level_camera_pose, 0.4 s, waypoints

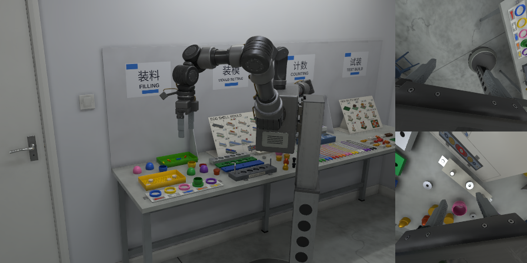R 499 756 2367, 0 100 -1, 16 1 99, 66. L -44 373 1298, 0 100 0, 27 0 96, 110. Base. Camera 1660, 0 28 96, 100 0 0
R625689842500600499516501599066 L489593574500600500527500596110 B500500500

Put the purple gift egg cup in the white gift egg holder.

R661696859500600500537500593066 L489593575
